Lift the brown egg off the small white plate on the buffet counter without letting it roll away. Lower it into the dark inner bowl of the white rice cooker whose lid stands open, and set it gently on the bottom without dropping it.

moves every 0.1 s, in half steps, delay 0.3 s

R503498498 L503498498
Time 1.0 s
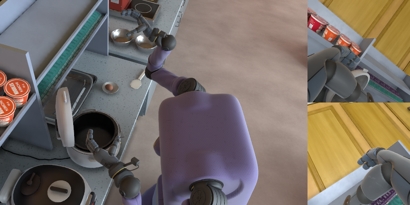C550 R491694517405498469473457586082t517489604i526592607m507592607e531776535 L479729396492505600596528507083t517511604i526408607m507408607e525803328

hold
R503500501499500498500
R500506504498500497500
R500512507497500495500e515510505
R499518510498500492500e524510509
R502520515497502490500e525510510 L502496499
R501526518495502489500e529512508
R501532518493502485500e532512511
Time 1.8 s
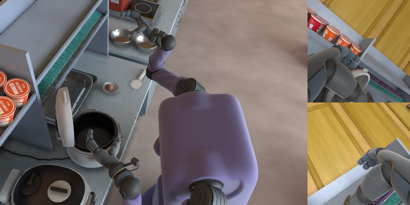C550 R491696518405500469472459587082t517489604i526592607m507592607e533777535 L480730396492505600596528506083t517511604i526408607m507408607e525803327

R503534520492502484500e538510512
R506536522494502483500e543510513
R506538522494502483500e546508514
R508540521493502481500e549504515
R509540518494502478500e552500515
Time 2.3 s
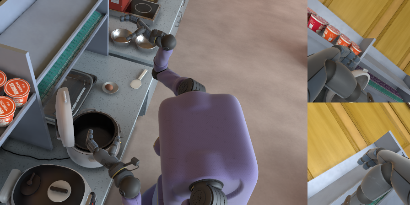C550 R490704523405510470469467589082t517489604i526592607m507592607e541780538 L479729396492505600596528506083t517511604i526408607m507408607e525803327

R509542515494502475500e552498515
R508546514494502475500e551496514
R507548515496502474500e549496512
R507550512497502472500e549492512
R510550508497500472500e548490510
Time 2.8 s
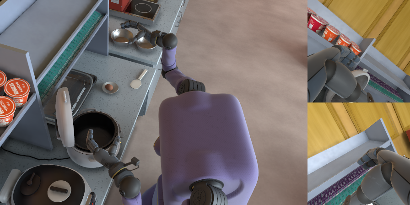C550 R492718529409529471465480591082t517489604i526592607m507592607e555781542 L480729396492505600596528506083t517511604i526408607m507408607e525803327

R511548507495500473500e548488510
R511546507495500473500e546482510
R513542506498500473500e541480510
R514538503499500475500e538478509
R515534502499500475500e533476508
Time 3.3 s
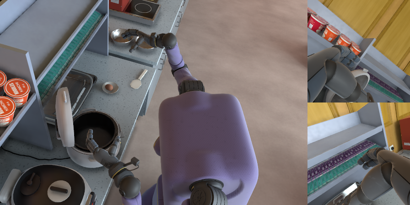C550 R494733533419550470462494592082t517489604i526592607m507592607e568780545 L479729396492505600596528506083t517511604i526408607m507408607e525803327

R517532501497500476500e530476507
R516528500498498478500e527476507
R512524497499498479500e521476508
R514520496499500482500e520476506
R512518497498500485500e516480504
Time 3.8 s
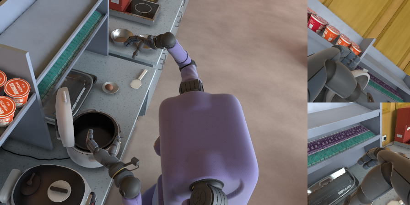C550 R498744534433567468462505592082t517489604i526592607m507592607e578774547 L479729396492505600596528506083t517511604i526408607m507408607e525803327

R512514497499498487500e514480503
R510512497500498488500e509482504
R508508498499500491500e507484503
R507506496499500491500e505486504
R507504496
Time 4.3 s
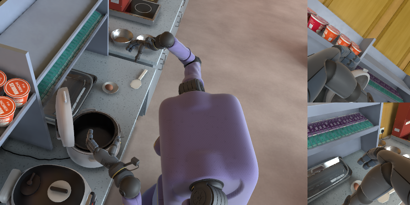C550 R501750533444576467461512592082t517489604i526592607m507592607e584769548 L479729396492505600596528506083t517511604i526408607m507408607e525803327

hold
R503498498500500500500
R502496499
hold
hold
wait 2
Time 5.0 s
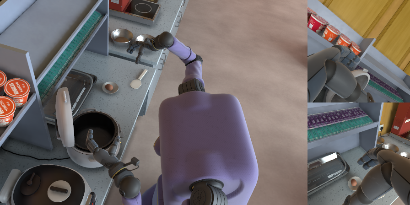C550 R502752533448579466462514591082t517489604i526592607m507592607e585767548 L479729396492505600596528506083t517511604i526408607m507408607e525803327

R505494497
hold
hold
R502496496
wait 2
R501506502t500504501i500495500m500495500
R498518504503502501500
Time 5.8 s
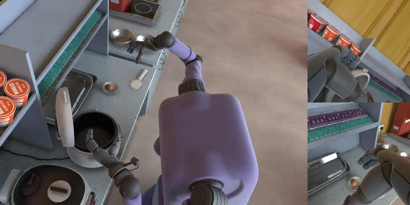C550 R503752533448579466462514591082t517489604i526592607m507592607e585767549 L479729396492505600596528506083t517511604i526408607m507408607e525803327

R495534508504506502500
R493548511504508502500t500505501m500499500
R488564519507510503500t500501500i500499500m500499500
R486578523509510504500e540522481
R484586524510512505500t500499500
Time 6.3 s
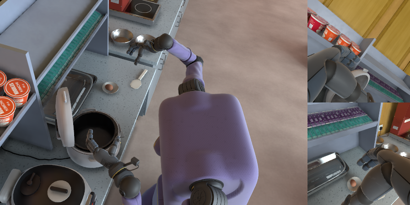C550 R502756534447579468464513592079t517493605i526587607m507587607e587769547 L479729396492505600596528506083t517511604i526408607m507408607e525803327

R485588525510512505500
R485590525510512505500
R483590527510514505500e514514489
R482590525509514506500e505512492
R482588525509512504500e496518493
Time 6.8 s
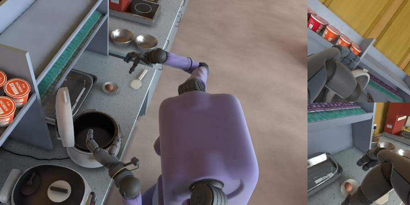C550 R497778541442579480473504596077t517494605i526587607m507587607e597776542 L479729396492505600596528506083t517511604i526408607m507408607e525803327

R484584524509512504500e488524491
R484582524508512505500e485528490
R486570520508510505500e485528490
R491554515507508503500e483524492
R495536510505506501500e487518494
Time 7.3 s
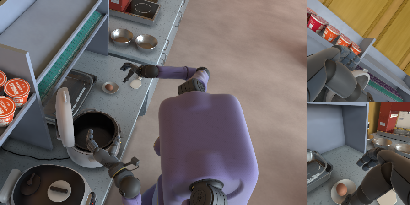C550 R492801548437578492483496599077t517494606i526587607m507587607e598781539 L479729396492505600596528507083t517511604i526408607m507408607e525803327

R497522507504504502500e490514495
hold
R502500499
hold
hold
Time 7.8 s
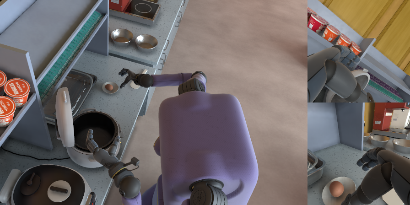C550 R489817553435576502491490599077t517494606i526587607m507587607e595787536 L479729396492505600596528507083t517511604i526408607m507408607e525803327

R502496499
hold
R501496502
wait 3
R495502499t500511500i500489500m500489500
R484508500t500503501i500497500m500499500
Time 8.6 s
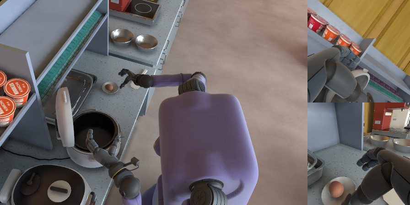C550 R489818553434575503492490599077t517494606i526587607m507587607e595787536 L479729396492505600596528506083t517511604i526408607m507408607e525803327

R471518502t500502500i500497500m500497500
R460528503t500501499i500495500m500495500
R454536502t500507499i500495500m500495500e447518502
R454538502t500502499i500495500m500495500e448518499
R463532501t500503500
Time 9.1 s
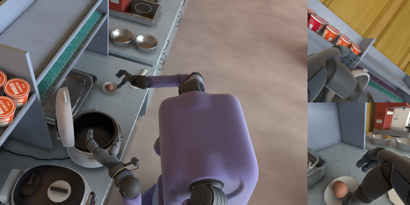C550 R485821554434575503492489599068t517499607i526582607m507582607e591789536 L479729396492505600596528507083t517511604i526408607m507408607e525803327

R472526501t500503500i500497500m500498500
R484518500t499500500i500500499m500500499
R490512499t500504500i500497500m500498500
R495506499t500501500i500501500m500501500
Ri500501500m500501500
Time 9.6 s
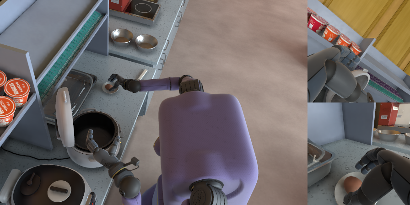C550 R473831555434575503492489599055t517505606i526575607m507575607e580794535 L479729396492505600596528507083t517511604i526408607m507408607e525803327

Rt500499500i500501500m500501500
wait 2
R502498499t500504500i500495500m500495500
R502500499
Rt500504500i500495500m500495500
R502500499t500504500i500495500m500495500
Rt500504500i500495500m500495500
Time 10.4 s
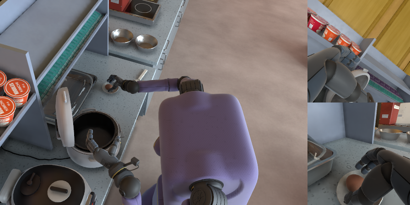C550 R472833555434575503492490599054t517506606i526575606m507575606e578796534 L479729396492505600596528507083t517511604i526408607m507408607e525803327

Rt500504500i500495500m500495500
Rt500504500i500495500m500495500
Rt500504500i500495500m500495500
Rt500504500i500495500m500495500
Rt500499500i500495500m500501500
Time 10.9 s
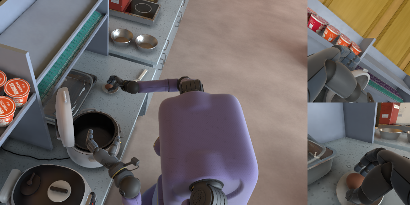C550 R472834555434575503492490599038t517512606i526566607m507566607e578796534 L479729396492505600596528506083t517511604i526408607m507408607e525803327

Ri500494500
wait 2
R502492499i500494500
R502484496
R501474495
R501462490502496499500i500496500e496480516
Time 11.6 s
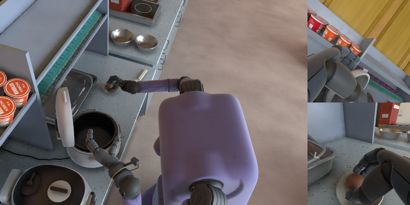C550 R472834555434575503492489599035t517511606i526562607m507562607e578796534 L479729396492505600596528506083t517511604i526408607m507408607e525803327

R499450479502492496500t500506499i500496499m500497499e496470524
R498440466500488493500t500511499i500493498m500496499
R496436451501484490500t500513498i500491497m500495498
R495432438502478487500
R493428427502474485500t500513498i500491497m500494498e469452530
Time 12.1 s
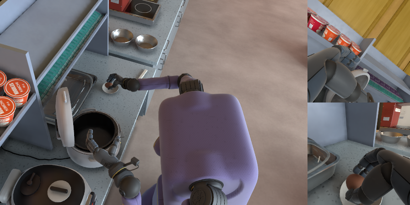C550 R472826552435576501489489599034t517512606i526562607m507562607e578792537 L479729396492505600596528506083t517511604i526408607m507408607e525803327

R493428420504472484500m500495499e460446531
R491430416504470484500e452450525
R491428416502470485500e446454519
R492432421502472485500e443464511
R494436424504474484500e437490496
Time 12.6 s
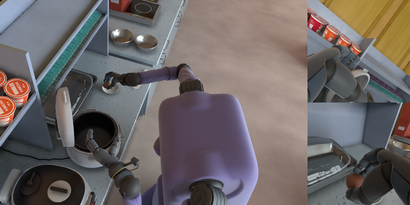C550 R470809535446584490467490594031t518513606i526560606m507560606e572780545 L479729396492505600596528507083t517511604i526408607m507408607e525803327

R493436423502472485500
R492438421502472485500
R491444419502472485500
R490452410502472485500
R487462402501470483500e402514450
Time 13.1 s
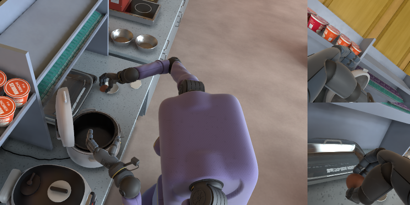C550 R468792513464591481443495582031t518514606i526560606m507561606e557774546 L479729396492505600596528507083t517511604i526408607m507408607e525803328

R488474400503468482500e409490455
R489484397504468484500e417470459
R489492394504470484500e421462459
R488498395503470482500e425458457
R490498399501470483500t498512498e431456453
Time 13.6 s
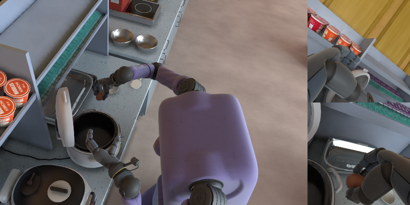C550 R465782488486596476422504563031t518514606i526560606m507561606e532776535 L479729396492505600596528507083t517511604i526408607m507408607e525803328

R491498409501474486500e442458455
R492498425503478489500e454464460
R494498445502484492500e466480464
R499496463501490495500
R500498481500494496500
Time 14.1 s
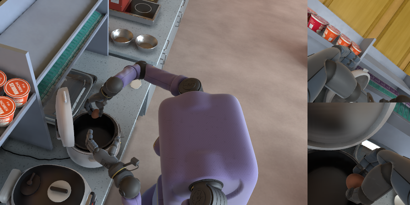C550 R463782463507597478410516541031t518513606i526560606m507561606e513765524 L479729396492505600596528507083t517511604i526408607m507408607e525803328

R500498493
R502496499
hold
hold
R502504499
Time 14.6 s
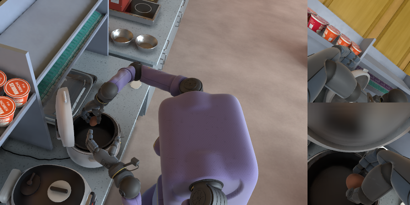C550 R461783452516597481407521531031t517513606i526560606m507561606e508762517 L479729396492505600596528507083t517511604i526408607m507408607e525803327

R499514498
R499530498
R496546498
R495564496
R495580496
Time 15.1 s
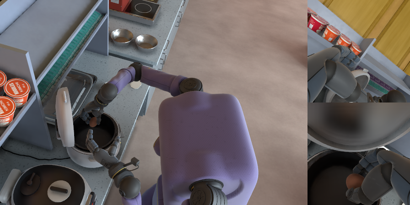C550 R461784452516597480407521531031t517513606i526560606m507561606e508763517 L479729396492505600596528507083t517511604i526408607m507408607e525803327

R496588498
R500592500
R502586499e517534501
R502576499e513528499
R500558500e511522498
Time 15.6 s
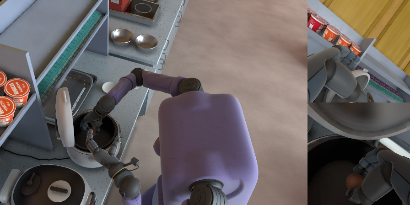C550 R460806451516597480407521531031t517513606i526561606m507561606e511772518 L479729396492505600596528507083t517511604i526408607m507408607e525803327

R502542499e508518498
R502524499e503512498
R504514500e502508499
R503506501
R502504499
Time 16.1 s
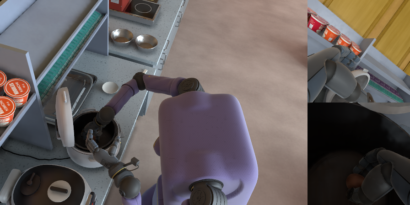C550 R459823451516597480407521531031t517513606i526561606m507561606e515779518 L479729396492505600596528507083t517511604i526408607m507408607e525803327

R502504499
hold
R503504501500500500500
hold
Ri500493498m500497499
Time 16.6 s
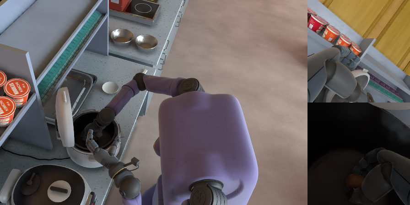C550 R459825451515597480407521531031t517513605i526560606m507560606e515780517 L480729396492505600596528507083t517511604i526408607m507408607e525803328

R504502500t499506500i500497500m500498500
R504500500t500499500i500501500m500501500
R504498500t500498500i500502500m500502500
Rt500496500i500504500m500504500
Rt500493500i500511500m500512500
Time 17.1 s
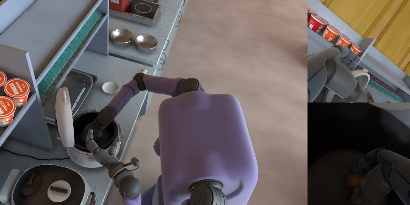C550 R459825451515597480407521531032t517512606i526560606m507560606e515780518 L479729396492505600596528507083t517511604i526408607m507408607e525803327

Rt500495500
Rt500499500m500507500
Rt500502500
R502494499
R502490499
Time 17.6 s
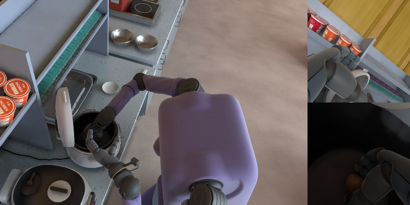C550 R460825451515597480407521531050t517505606i526571606m507571606e515780518 L479729396492505600596528507083t517511604i526408607m507408607e525803327

R502480499t500501500
R501468502
R501452502
R502436499
R503420498
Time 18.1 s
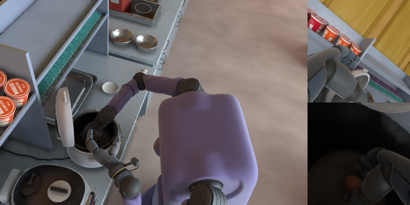C550 R460822451515597480407521531049t517508606i526572606m507572606e515780518 L479729396492505600596528507083t517511604i526408607m507408607e525803328

R504408500e481460500
R505402501e480454498
R505402501e481456495
R506412499
R504426500
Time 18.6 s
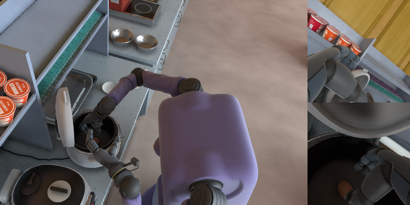C550 R460802451515597480407521531049t517508606i526572606m507572606e512773518 L479729396492505600596528507083t517511604i526408607m507408607e525803328

R504444500
R504462500e492474498
R503478501e495478503
hold
hold
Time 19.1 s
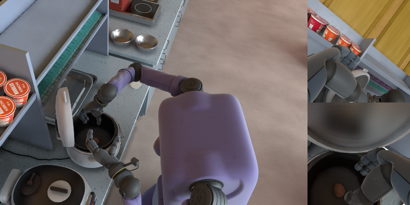C550 R461783451515597480407521531049t517508606i526572606m507572606e508763517 L479729396492505600596528507083t517511604i526408607m507408607e525803327

hold
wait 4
R502500499
hold
hold
hold
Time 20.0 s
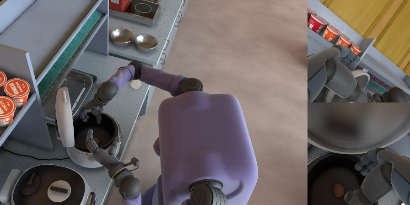C550 R461781452515597480407521531049t517508606i526572606m507572606e507760517 L479729396492505600596528507083t517511604i526408607m507408607e525803327

hold
hold
hold
hold
hold
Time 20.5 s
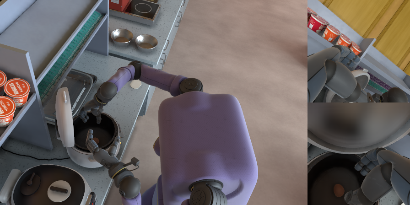C550 R461782452515597480407521531049t517508606i526572606m507572606e507760517 L479729396492505600596528507083t517511604i526408607m507408607e525803328

hold
hold
hold
hold
hold
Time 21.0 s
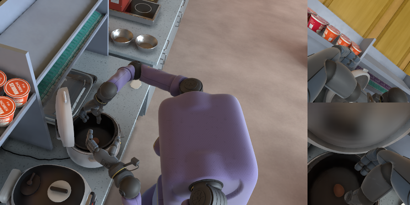C550 R461782452515597480407521531049t517508606i526572606m507572606e507760517 L479729396492505600596528507083t517511604i526408607m507408607e525803328

done
